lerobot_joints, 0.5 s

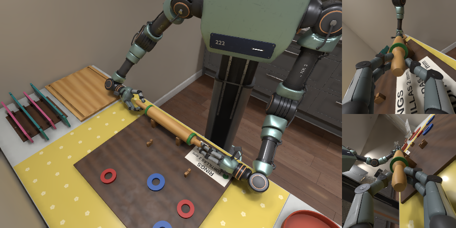R joints -22 45 52 143 -103 4, 243 -397 71, 32 95 0, 61 -20 -77, 23, tips 0 -21 145, 12 19 146, -12 19 146. L joints 10 -4 59 80 -105 -66, 367 -23 70, -31 -95 0, -69 23 -69, 23, tips 0 21 145, 12 -19 146, -12 -20 146. Torso joints 823. Base. Camera 860 47 767, -63 -29 -72, -40 91 -1
{"right_j1.pos": -22.3, "right_j2.pos": 45.1, "right_j3.pos": 52.4, "right_j4.pos": 143.1, "right_j5.pos": -103.3, "right_j6.pos": 3.9, "right_grip.pos": 18, "right_thumb_x.pos": 0.0, "right_thumb_y.pos": -21.2, "right_thumb_z.pos": 145.2, "right_index_x.pos": 11.5, "right_index_y.pos": 18.7, "right_index_z.pos": 145.9, "right_middle_x.pos": -11.5, "right_middle_y.pos": 19.5, "right_middle_z.pos": 146.1, "left_j1.pos": 10.1, "left_j2.pos": -4.2, "left_j3.pos": 58.7, "left_j4.pos": 79.7, "left_j5.pos": -104.8, "left_j6.pos": -65.6, "left_grip.pos": 18, "left_thumb_x.pos": 0.0, "left_thumb_y.pos": 20.8, "left_thumb_z.pos": 145.0, "left_index_x.pos": 11.5, "left_index_y.pos": -19.1, "left_index_z.pos": 146.1, "left_middle_x.pos": -11.5, "left_middle_y.pos": -20.0, "left_middle_z.pos": 146.5, "t1.pos": 822.8, "forward.pos": 0.0, "left.pos": 0.0, "turn_left.pos": 0.0}

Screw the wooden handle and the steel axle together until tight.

{"right_j1.pos": -21.8, "right_j2.pos": 44.8, "right_j3.pos": 51.6, "right_j4.pos": 142.7, "right_j5.pos": -103.8, "right_j6.pos": -51.3, "right_grip.pos": 20, "right_thumb_x.pos": 0.0, "right_thumb_y.pos": -20.2, "right_thumb_z.pos": 144.8, "right_index_x.pos": 11.5, "right_index_y.pos": 19.7, "right_index_z.pos": 145.7, "right_middle_x.pos": -11.5, "right_middle_y.pos": 21.0, "right_middle_z.pos": 146.1, "left_j1.pos": 10.0, "left_j2.pos": -4.1, "left_j3.pos": 59.1, "left_j4.pos": 79.8, "left_j5.pos": -104.9, "left_j6.pos": -2.0, "left_grip.pos": 21, "left_thumb_x.pos": 0.0, "left_thumb_y.pos": 22.2, "left_thumb_z.pos": 145.0, "left_index_x.pos": 11.5, "left_index_y.pos": -21.6, "left_index_z.pos": 146.1, "left_middle_x.pos": -11.5, "left_middle_y.pos": -21.2, "left_middle_z.pos": 146.4, "t1.pos": 822.8, "forward.pos": 0.0, "left.pos": 0.1, "turn_left.pos": 0.0}
